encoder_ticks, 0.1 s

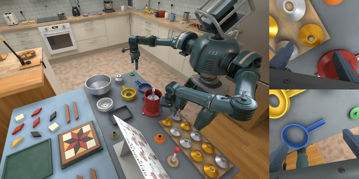R joints 47 71 -32 108 83 -110 40, 400 -402 212, 1 0 -100, -20 -98 0, 110. L joints 87 31 -98 103 -95 80 -62, 433 91 106, 1 -1 -100, 71 -71 1, 77. Torso joints 365. Base. Camera 863 500 779, -35 -69 -64, -88 48 -4
2587,2861,1690,3276,2988,798,2502,110,3037,2399,930,3223,965,2962,1345,77,365,0,0,2048

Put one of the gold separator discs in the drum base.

2587,2861,1689,3276,2988,798,2502,110,3018,2411,918,3224,944,2945,1338,77,365,0,0,2048
